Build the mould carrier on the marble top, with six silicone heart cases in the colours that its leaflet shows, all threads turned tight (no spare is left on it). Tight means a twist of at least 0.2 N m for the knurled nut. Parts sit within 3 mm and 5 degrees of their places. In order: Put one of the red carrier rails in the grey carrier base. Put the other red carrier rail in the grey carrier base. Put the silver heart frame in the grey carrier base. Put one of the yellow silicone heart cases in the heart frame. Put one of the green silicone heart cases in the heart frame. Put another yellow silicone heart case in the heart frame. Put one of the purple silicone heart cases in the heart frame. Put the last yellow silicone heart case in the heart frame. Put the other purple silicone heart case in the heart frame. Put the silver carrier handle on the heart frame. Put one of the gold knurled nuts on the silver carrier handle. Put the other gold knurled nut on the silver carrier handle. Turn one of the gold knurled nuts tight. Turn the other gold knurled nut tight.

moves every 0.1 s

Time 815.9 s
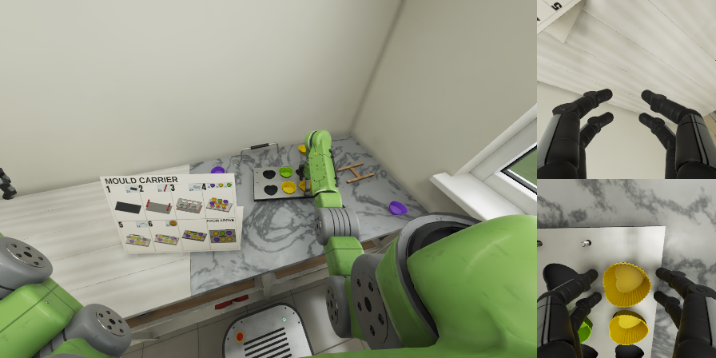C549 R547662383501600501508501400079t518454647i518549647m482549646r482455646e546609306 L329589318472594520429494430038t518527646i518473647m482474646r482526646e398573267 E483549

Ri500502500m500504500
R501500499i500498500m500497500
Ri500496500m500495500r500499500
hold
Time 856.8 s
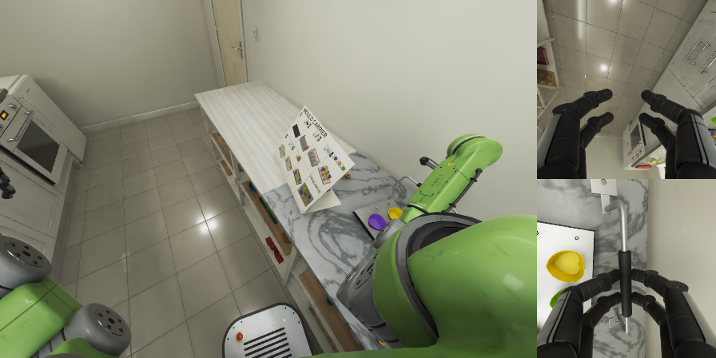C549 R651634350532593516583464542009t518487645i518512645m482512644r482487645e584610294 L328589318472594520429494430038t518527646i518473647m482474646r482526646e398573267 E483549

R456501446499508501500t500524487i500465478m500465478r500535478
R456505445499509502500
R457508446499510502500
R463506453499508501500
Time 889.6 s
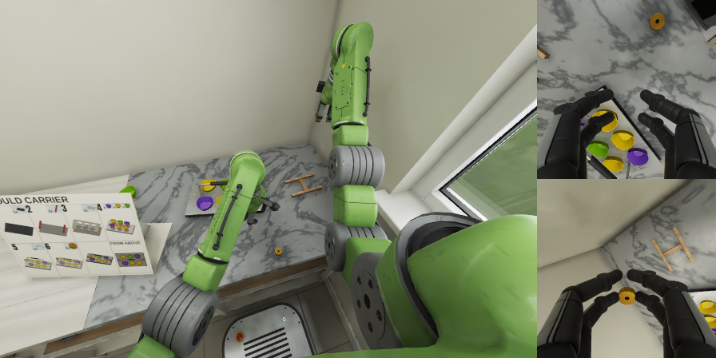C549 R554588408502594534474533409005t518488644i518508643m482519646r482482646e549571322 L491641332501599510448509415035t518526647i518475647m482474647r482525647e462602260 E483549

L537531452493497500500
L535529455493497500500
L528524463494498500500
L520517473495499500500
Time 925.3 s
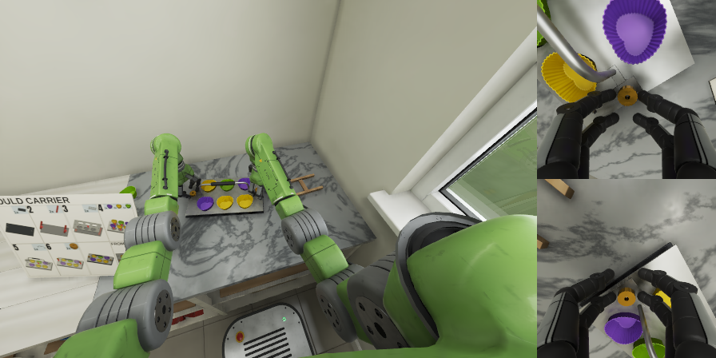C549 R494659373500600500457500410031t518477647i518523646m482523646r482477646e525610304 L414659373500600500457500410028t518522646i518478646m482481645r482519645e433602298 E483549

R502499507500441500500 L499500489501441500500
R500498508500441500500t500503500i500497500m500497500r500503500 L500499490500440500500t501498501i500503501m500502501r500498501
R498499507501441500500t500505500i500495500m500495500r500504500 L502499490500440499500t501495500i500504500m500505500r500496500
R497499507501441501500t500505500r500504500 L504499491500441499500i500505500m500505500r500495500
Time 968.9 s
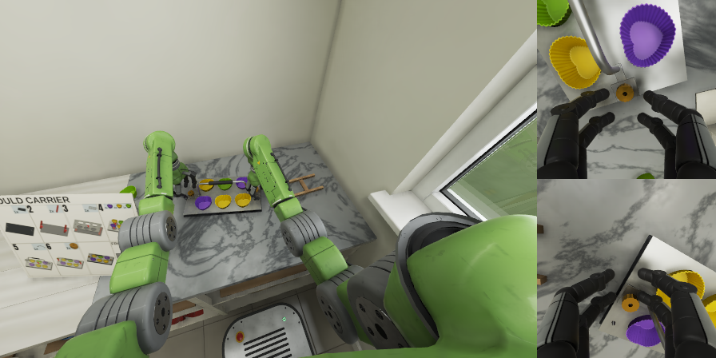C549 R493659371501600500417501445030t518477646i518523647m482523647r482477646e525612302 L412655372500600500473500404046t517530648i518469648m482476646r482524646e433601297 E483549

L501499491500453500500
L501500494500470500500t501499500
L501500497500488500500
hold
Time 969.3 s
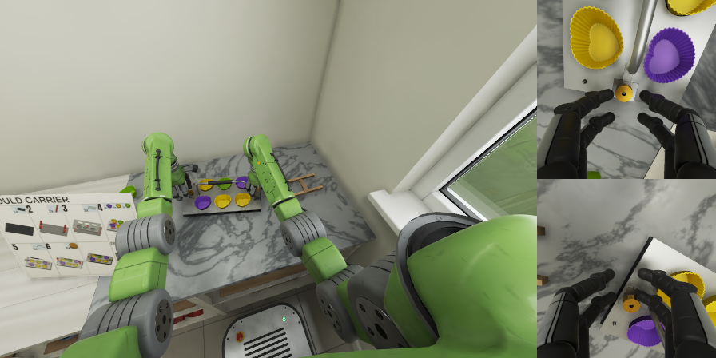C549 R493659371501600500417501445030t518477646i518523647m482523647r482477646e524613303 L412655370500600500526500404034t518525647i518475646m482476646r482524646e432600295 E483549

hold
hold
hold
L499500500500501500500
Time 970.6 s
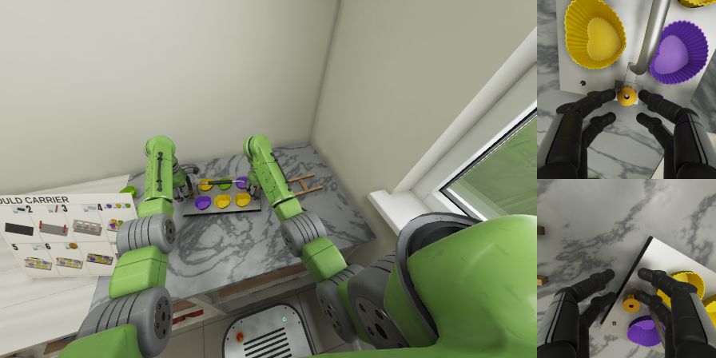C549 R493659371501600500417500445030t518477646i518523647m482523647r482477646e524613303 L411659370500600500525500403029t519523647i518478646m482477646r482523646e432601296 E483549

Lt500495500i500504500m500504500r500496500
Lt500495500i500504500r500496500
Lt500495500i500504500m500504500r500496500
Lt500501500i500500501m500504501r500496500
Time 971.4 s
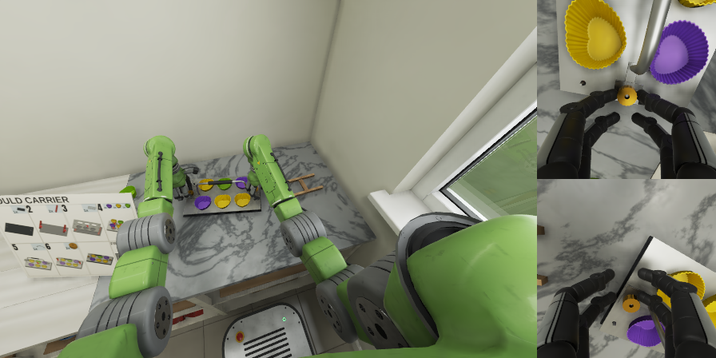C549 R493659371501600500417500445030t518477646i518523647m482523647r482477646e524613303 L411659370500600500525500403021t519518647i518482646m482486645r482513645e432601296 E483549

Lt500463478i500547467m500542469r500458469
Lt500466480i500545470m500531478r500470478
Lt500468482i500543473m500529481r500472481
Lt500469484i500542475m500527483r500474483
Lt500470484i500541476m500526483r500474484
Lt500471485i500540477m500526484r500475485
Li500539478m500525485r500476485
L501498499500501500500t500472486i500538479m500524486
L500498500500508500500t500473486i500537479m500523486r500477486
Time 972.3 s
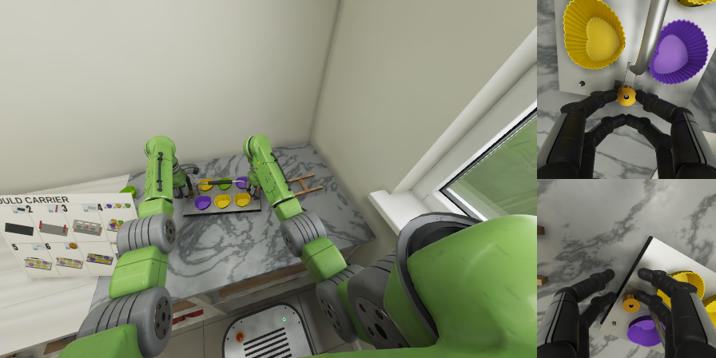C549 R493659371501600500417500445030t518477646i518523647m482523647r482477646e524613303 L411659370500600500523500403018t519517646i518482646m482494642r482504641e432601296 E483549

L500498502500515500500t500473487i500537480r500478487
L500498502500519500500t500474488i500536481m500522487r500479488
L501498502500520500500
L501498502500521500500i500535482m500521488r500480488
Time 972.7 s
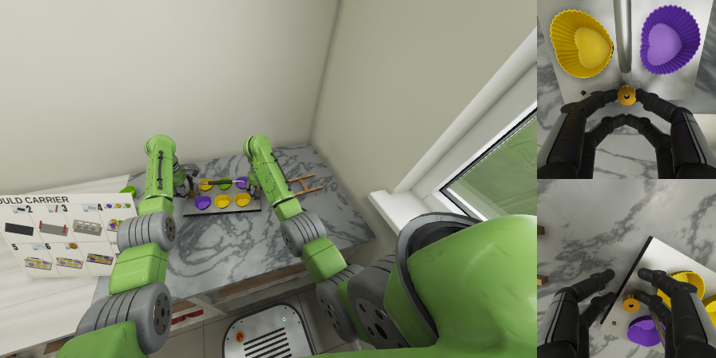C549 R493659371501600500417500445030t518477646i518523647m482523647r482477646e524613303 L411659371500600500497500400019t520517646i518482646m482494642r482505642e432600297 E483549

L501499502501521500500t498475488i500534483m500520489r500481489
L500499502501521500500t498476489i500532484m500518490r500482490
L499499502500519500500t498477490i501530486m500517491r500484491
L498499501500512500500t499478490i501528487m500516492r500485492
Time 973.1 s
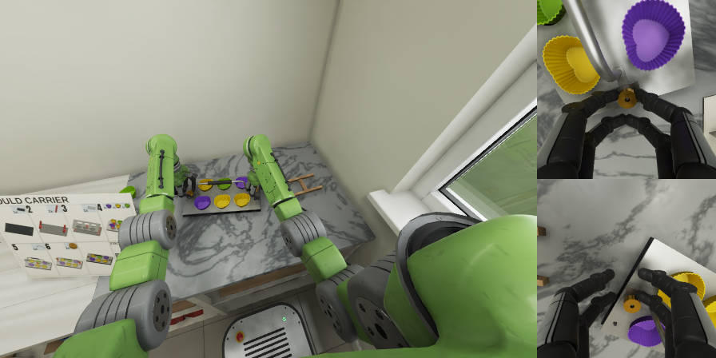C548 R492659372500600500417500445030t518477646i518523647m482523647r482477646e524613303 L411659373500600500470500405017t520517647i518484646m482494642r482505642e431600298 E483549

Lt498479490i501527487m500515492r500486492
Lt498479491i501525488m500514493r500487493
Lt498480491i501524489m500513493
Lt499485494i501519492m500510495r500491495
Lt500495498i500507498m500504498r500497498
Lt500501500i500499500m500499500r500501500
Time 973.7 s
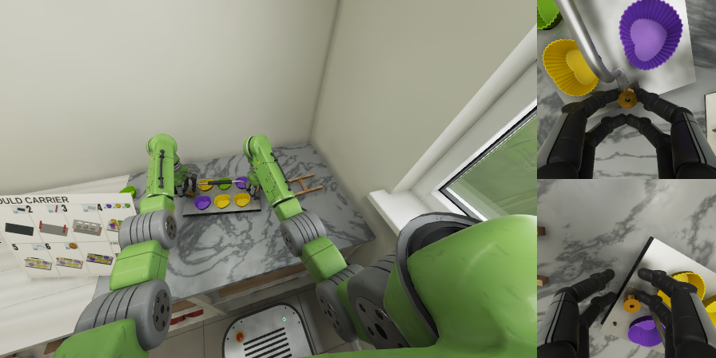C549 R492659372500600500417500445030t518477646i518523647m482523647r482477646e524613303 L411659373500600500468500405018t520518647i518483646m482494642r482506642e431600298 E483549

Lt500501500i500499500
Lt499501500i500499500m500498500r500501500
Lt500501500i500499500m500498500r500502500
Lt499505499i500495499m500492501r500508501
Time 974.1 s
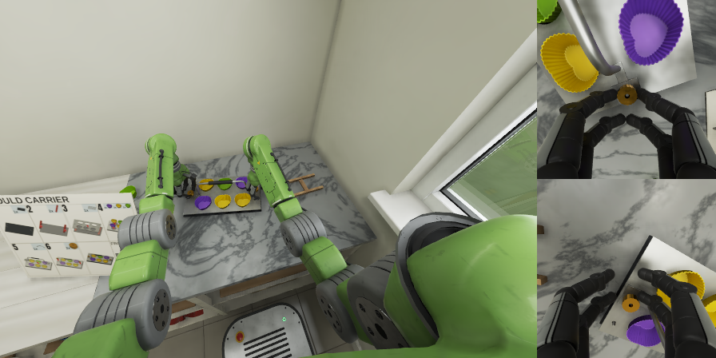C549 R493659371501600500417500445030t518477646i518523647m482523647r482477646e524613303 L411659373500600500469500405025t520521647i518480647m482491643r482508642e432600298 E483549

L501499498t499506500i500492500m500487503r500513503
Lt499504500i500494500m500487503r500514504
Lt499501500i500498500m500491502r500510503
Lm500495501r500506501
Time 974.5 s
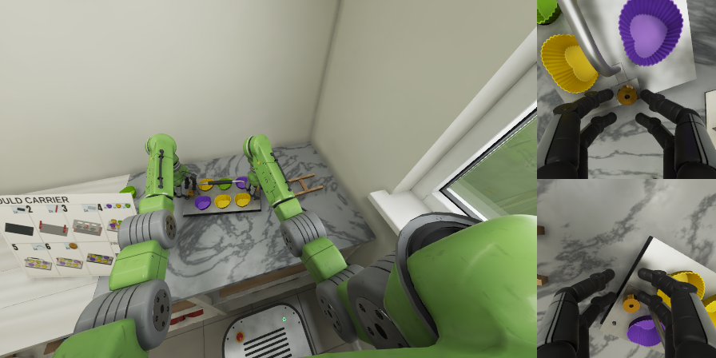C549 R493659371501600500417500445030t518477646i518523647m482523647r482477646e524613303 L411659373500600500469500405035t519526647i518474646m482478646r482521646e431600298 E483549

Lm500497501
Lr500502500
hold
Lm500499500
R501497499t500498500i500502500m500502500r500498500 L500497498
R503486498500499500500 L499485497
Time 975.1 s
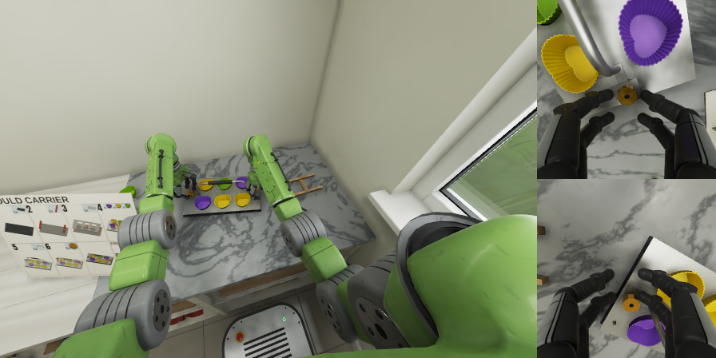C549 R493658371501600500417500445032t518476646i518524647m482524647r482476647e524613303 L411658373500600500469500405034t518525647i518475646m482475647r482524646e432600298 E483549

R506472497500495501500t500497500i500503500m500503500r500497500 L500471493500499500500t500503500i500497500m500497500r500504500
R507459490500484500500t500494500i500506500m500506500r500494500 L507459482500495500500
R506454483500473500500t500497500i500503500m500503500r500497500 L515455470500492500500m500497500
R504458480500471500500t500494500i500507500m500507500r500493500 L522453462500490500500t500506500i500493500m500493500r500507500
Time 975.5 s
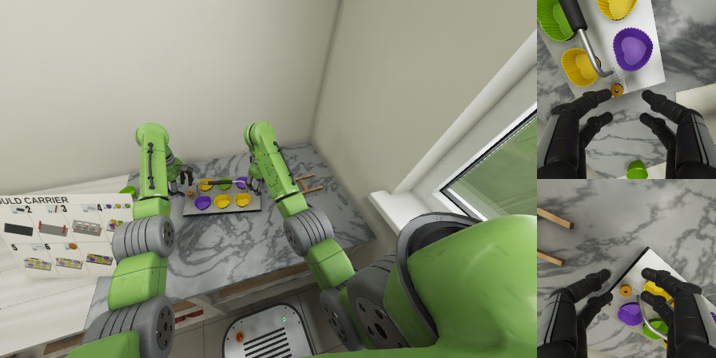C549 R495642367499600501434500425041t518471647i518528647m482528647r482472647e526604300 L414642365500600501476501403040t518528647i518472646m482472647r482528646e433598292 E483549

R503469483499475500500t500491500i500510500m500510500r500490500 L524456460499489500500t500503500i500497500m500497500r500503500
R501484490499485499500t500491500e501481495 L521466467498490500500t500507500i500493500m500493500r500507500e508487485
L515476477498492499500t500507500i500493500m500493500r500507500
L508488488t500506500
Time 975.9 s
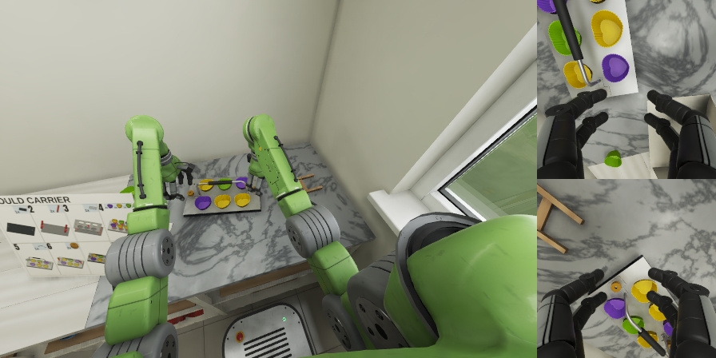C548 R495637365500600500448500415059t518462647i518538647m482537647r482462647e526597298 L421629354499600502488502401056t518536647i518464646m482465647r482536646e438594283 E483549

L503496495
hold
hold
hold
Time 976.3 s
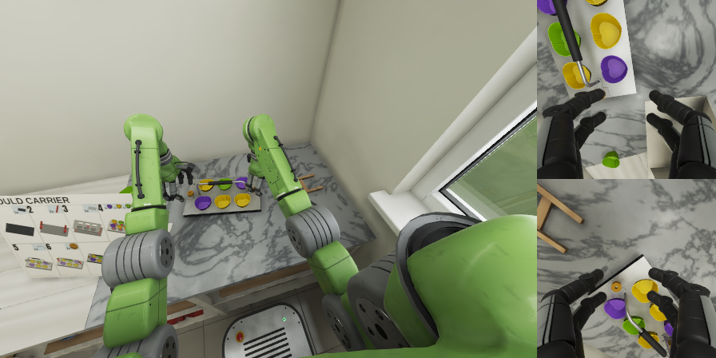C549 R495637364500600500448500415060t518462647i518538647m482538647r482462647e526597297 L422629353500600500489500401060t518538647i518462646m482462647r482538646e438593281 E483549

L501499498
hold
hold
hold
hold
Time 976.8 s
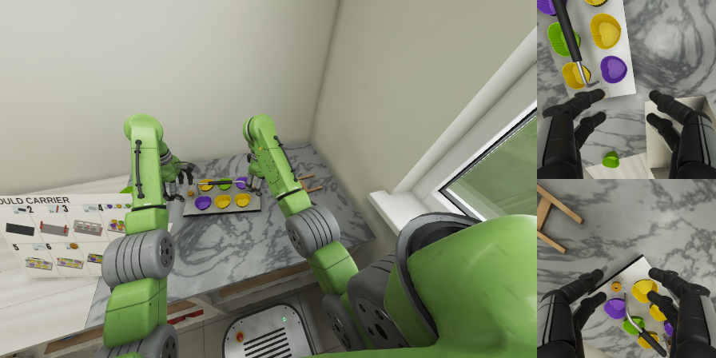C549 R495637364500600500448500415060t518462647i518538647m482538647r482462647e526597298 L422629353500600500489500401060t518538647i518462646m482462647r482538646e438593282 E483549

hold
hold
hold
hold
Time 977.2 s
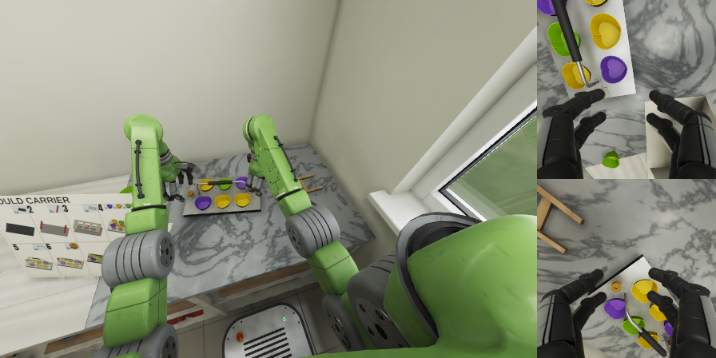C549 R495637364500600500448500415060t518462647i518538647m482538647r482462647e526597298 L422629353500600500489500401060t518538647i518462646m482462647r482538646e438593282 E483549

hold
hold
hold
hold
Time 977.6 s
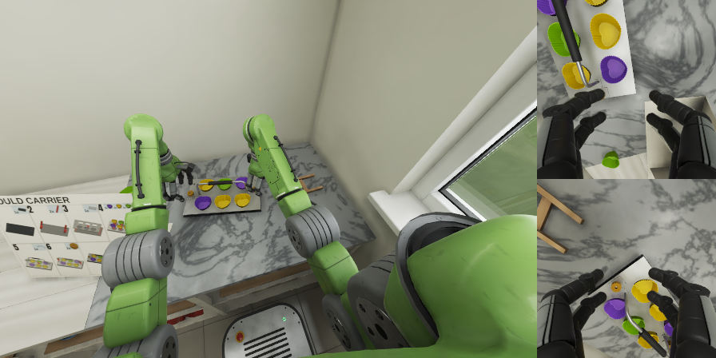C549 R495637364500600500448500415060t518462647i518538647m482538647r482462647e526597297 L422629353500600500489500401060t518538647i518462646m482462647r482538646e438593282 E483549

done
